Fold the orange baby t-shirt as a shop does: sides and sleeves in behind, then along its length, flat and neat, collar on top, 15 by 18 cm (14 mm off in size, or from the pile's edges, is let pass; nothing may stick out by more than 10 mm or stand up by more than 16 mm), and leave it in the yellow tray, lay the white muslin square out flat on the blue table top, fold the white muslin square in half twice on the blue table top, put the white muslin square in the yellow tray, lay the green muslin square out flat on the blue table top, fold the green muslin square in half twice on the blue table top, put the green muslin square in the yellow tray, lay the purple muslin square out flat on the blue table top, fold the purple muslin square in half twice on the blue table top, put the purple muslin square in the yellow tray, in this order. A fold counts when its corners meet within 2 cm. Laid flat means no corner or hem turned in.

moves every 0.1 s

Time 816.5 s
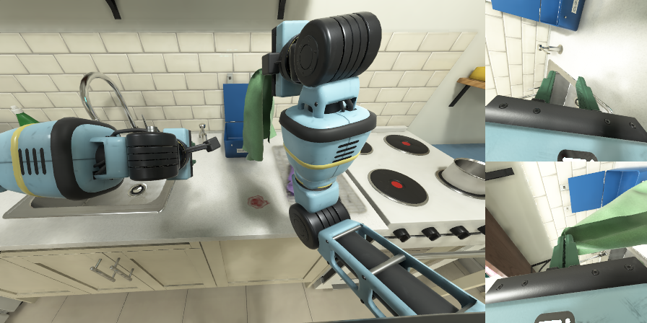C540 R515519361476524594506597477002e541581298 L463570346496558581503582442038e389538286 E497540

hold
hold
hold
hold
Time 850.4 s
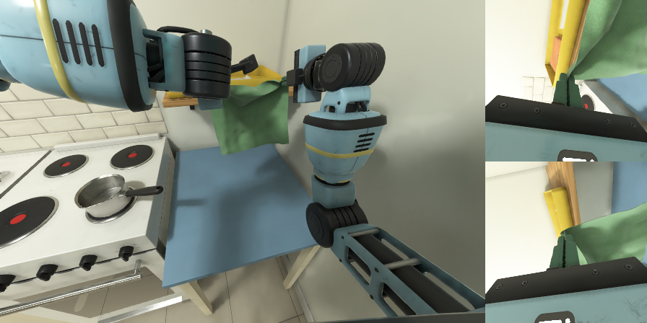C540 R531531378474531592507595470002e552585298 L477530365480532593508595469002e416503287 E497540

R497526508 L496523507498499500500
R497527508499500498500 L497524507498499500500
R496529509 L497527507498498500500
R497529509499501498500 L497526507498498500500
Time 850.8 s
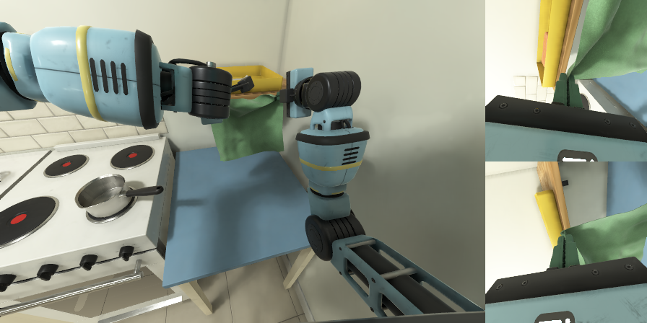C540 R530541381475532591509595469002e552592294 L475539368479534592508594467002e417507290 E497540

R497530508499501498500e504515491 L497528507497499500500
R498530508499500498500 L497529506497499500500
R498532508498499497500 L498530506497499500500e503513507
R498534507497499497500 L499532506497499500500e504511506
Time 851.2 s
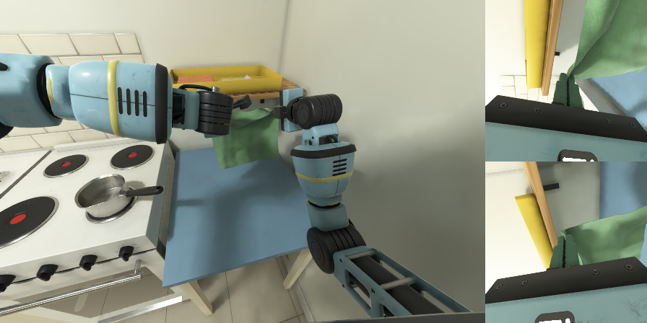C540 R528555385477535591513594467002e554598290 L474552371477538589509592463002e418513293 E497540

R499536507496499496500 L498534507496499499500
R499536507495499496500 L498534507495499499500
R498537506493499495500 L498536506494500499500
R498537505492498494500 L498537505493500499500
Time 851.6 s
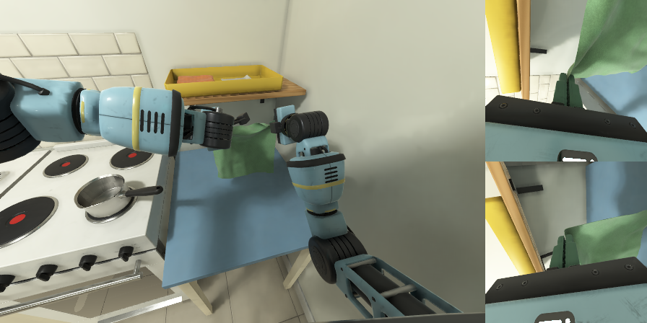C540 R528571388478543587519590460002e555602287 L473567374476545586511589456002e420520296 E497540

R499537504492497494500 L499536505493499499500e504517506
R499536503492497494500 L500534504493499499500e505515505
R500533502492498494500 L500532501493499499500e504514504
R500530500492497493500 L500530499493499499500e504513504
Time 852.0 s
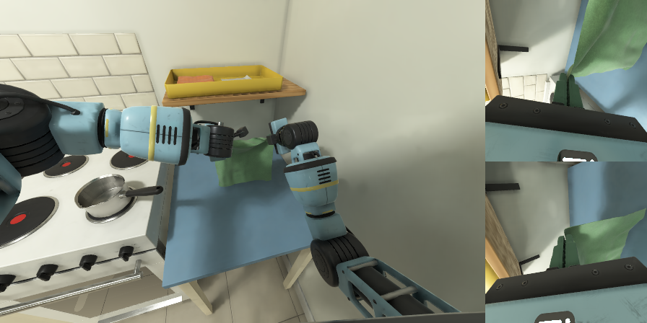C540 R527586390479555581528582451002e556603286 L473582376476554581513584447002e421528298 E497540

R501527496493497493500 L501528495493499499500e503512503
R502524493493497494500 L502526491493499499500e502511503
R502521491494496494500 L503522489494500498500e501508502
R503525489493496494500 L503525487493500498500
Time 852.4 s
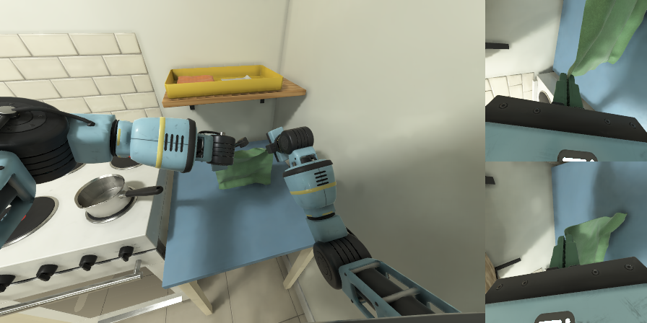C540 R528597387481565574539574445002e558604285 L473594373476562574515578439002e423532300 E497540

R503523488494497495500 L504523486494500498500
R503524486495497496500 L504525483494500499500
R504524483496497496500 L505526480495500499500
R505523481496497496500 L506525479495500498500
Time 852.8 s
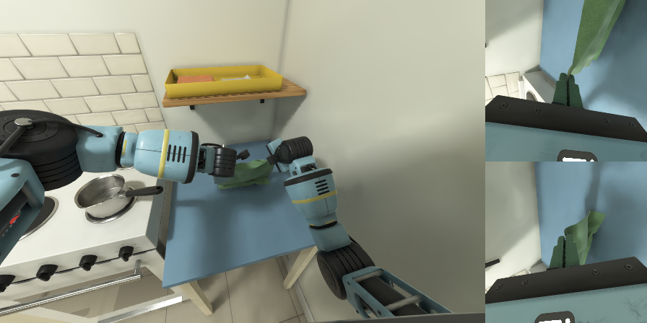C540 R529607381483571568546567442002e560608281 L475604366478569569517573433002e422537300 E497540

R506524479496497496500e512513486 L506525477495500498500
R506523478496497496500 L505524477495501498500
R506522478496497496500 L506524476496501499500e501508501
R506520478497497497500 L506522476497500499500
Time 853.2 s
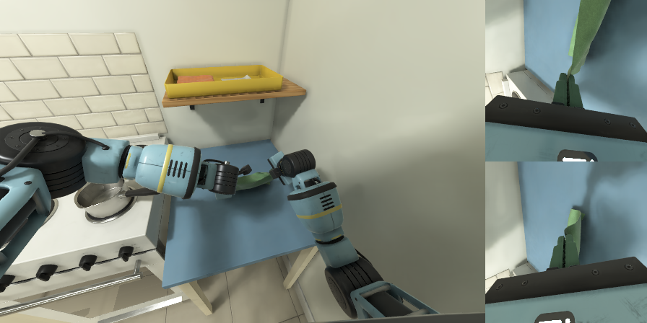C540 R532617372484576563553560440002e565614275 L478614356480574565518568429002e422541301 E497540

R506520477497497497500 L506521475497500499500
R506519476497497497500 L506520475497501498500
R506519475497497497500 L506519475497501498500
R506518475497497497500 L506519474
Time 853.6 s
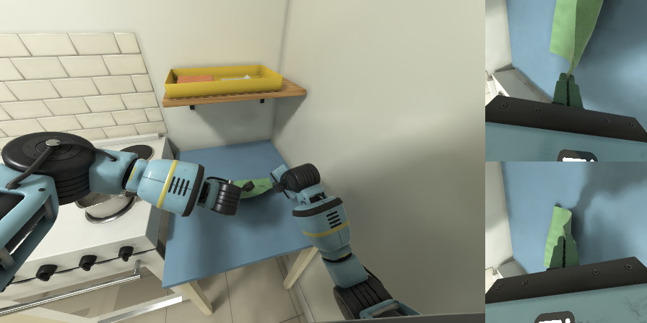C540 R534624363485579560557556440002e568619266 L480622347482576562519565426002e423546301 E497540

R506516475498497497500 L507517474498501499500e505509500
R506515475498498497500 L507516474498501499500e505508500
R506514476498498498500 L506514476498501499500e504509500
R507514477497497498500 L506516476498501499500e504511501
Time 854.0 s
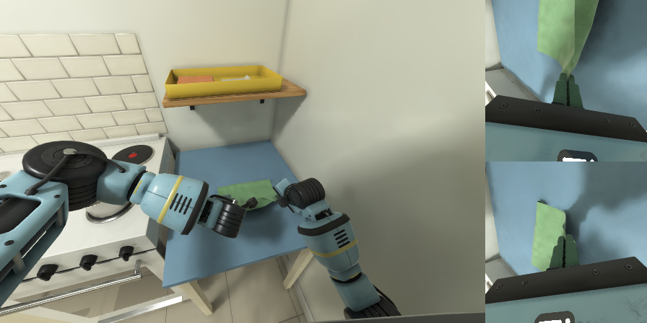C540 R537632351486581556562552441002e573623258 L483631335484578560519562424002e424551301 E497540

R506511478498497498500 L507512477498500498500
R506510478498498498500 L506511477
R506509479499498498500 L505509478499500499500
R505508480499498498500 L505509479499501500500
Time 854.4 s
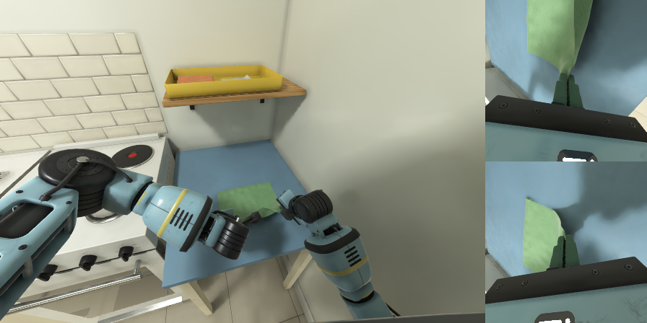C540 R539636342486583554566548442002e577626249 L486635325486580559520560423002e426555301 E497540

R505507481498498498500 L505509480499501499500
R505507482498498498500 L505509481
R505507483498498498500e510501486 L504508482499500499500e507506500
R504507484e510500487 L505507483
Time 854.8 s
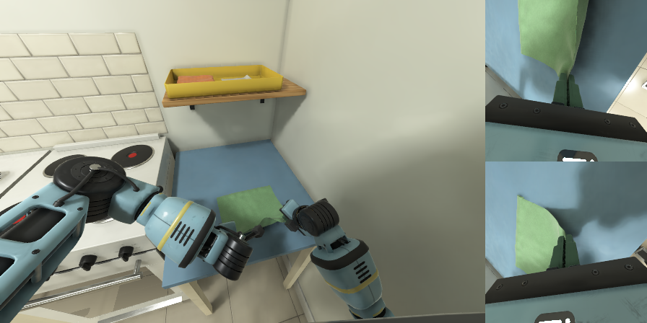C540 R542639334487585552569545443002e580627243 L488639316487581558520559422002e429559301 E497540

R504506485498499499500 L504506485499501500500
R503506486498498499500 L503507486498501500500
R503505488 L503506487499500499500
R502505489499499499500 L503505488499500499500
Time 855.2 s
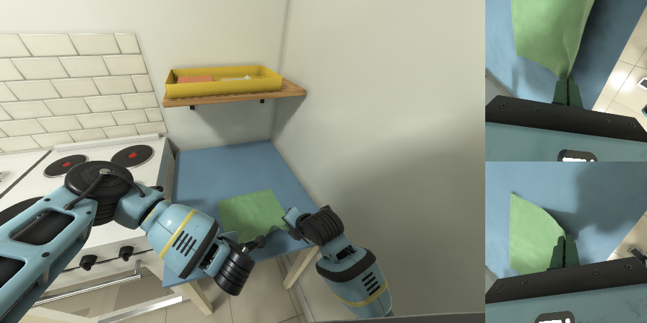C540 R543642328487586550570543444002e583627238 L489642311488581557520558421002e431562301 E497540

R502505490499499498500 L503505489
R502504492499499499500 L503504491
R502502495 L502503494500500499500
hold
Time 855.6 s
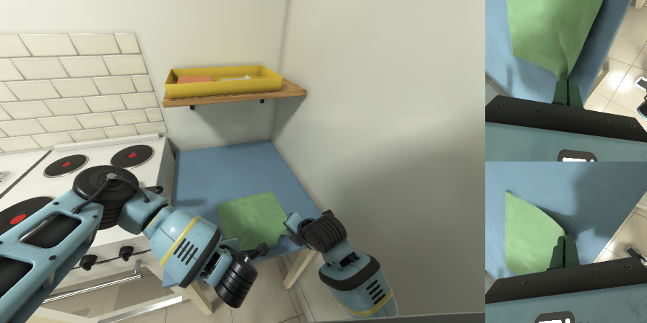C540 R544644325488587549572542444002e584627235 L490643307489582556520557421002e433564300 E497540

hold
hold
hold
hold
R498496504501500500500 L499495504
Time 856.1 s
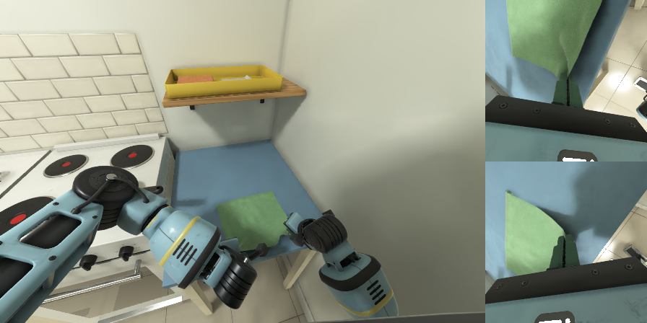C540 R544643325487586549572542444002e584627235 L490643307489582556520557421002e432564300 E497540

R497491508501501500500 L498490508501500501500
R497488510502501501500 L497487511
R497487512502501502500 L497485512502500501500
R497484514503502502500 L496483514502499502500
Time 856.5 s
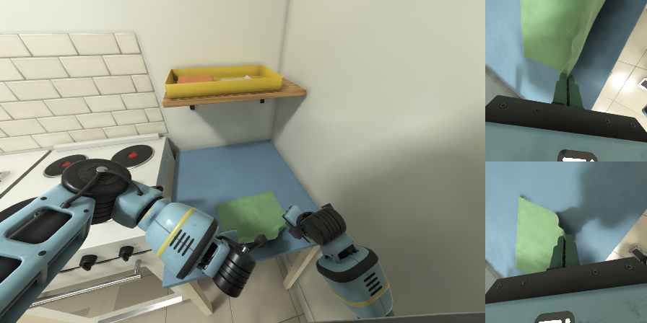C540 R542638329487585551570545444002e582627239 L489637311488580558520560422002e431560301 E497540

R496483515503502502500 L496481516502499502500e497483502
R496482517503502502500 L495480518503499502500e496481502
R496480519503502502500 L495478519503499501500
R495479520504502502500 L495477520503499501500
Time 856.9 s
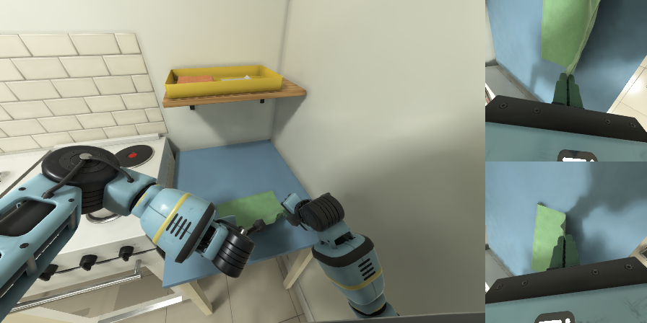C540 R541631336486582555567549444002e579626247 L487630318485578561519562424002e429553302 E497540

R494478521504502502500 L495476522503499502500
R494477523504503503500 L494476524503499502500
R494475524504503503500 L494474525504500502500
R494475525504503503500 L493473526504500502500e494479499
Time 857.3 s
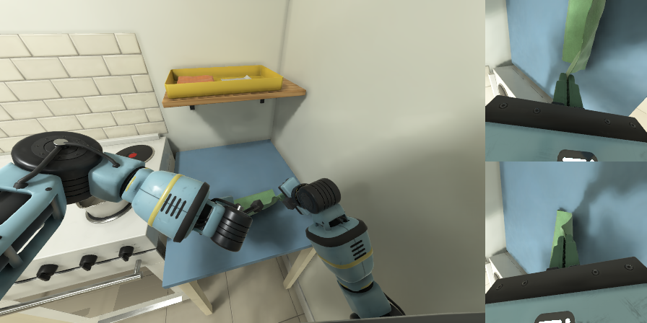C540 R538620347485578561562555445002e575623256 L484618329482574565518567428002e425546301 E497540

R494474525504503503500 L493472527504499502500e495479498
R494474526504503504500 L493472528504499502500e494481498
R493473527504503504500 L493472528505499502500e494483497
R493476527504503504500 L492474529505499502500e494485497
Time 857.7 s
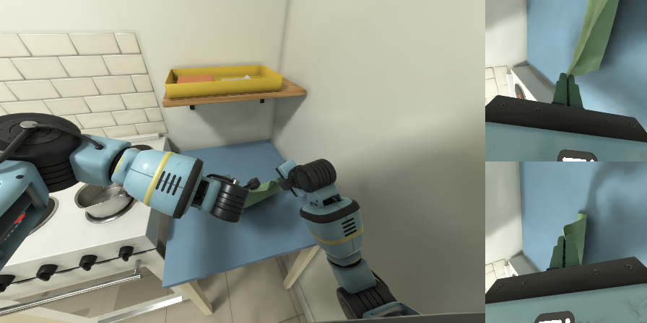C540 R535609358484574566557562445002e570619267 L481606341479569569517572433002e423538301 E497540

R492475528504502504500 L493473530505500501500e495485497
R493480528503502503500 L493477529504500501500e496489498
R493479528504502503500 L493477530505500501500e496488497
R493479528505502503500 L493477530505500501500e497490497
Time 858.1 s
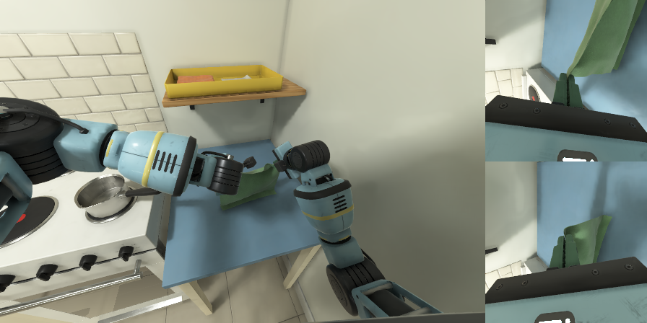C540 R532599370482569570552567447002e565613276 L478595354478564574516577438002e421532299 E497540

R493482528504502503500 L492479529504500502500e497493498
R492485527504502503500 L492483528504500501500e498495499
R493485527504501502500 L493483528504500501500
R494486526504501502500 L493484527504500501500
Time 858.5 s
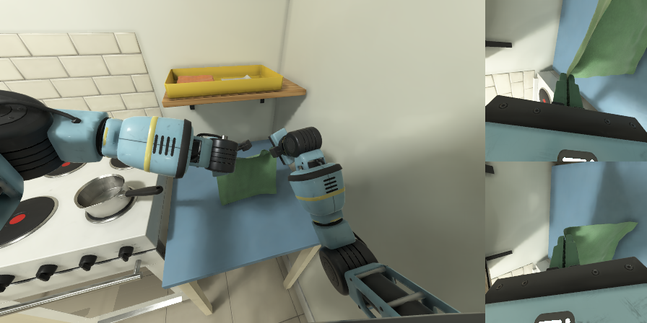C540 R529592382481565574548572450002e561606284 L475587366477560577515580442002e420529298 E497540

R494487524503501502500 L494485526504500501500
R494489522503501502500 L494487524504500501500
R495490521503501502500 L494488523504500501500
R495492520503501502500 L495490521
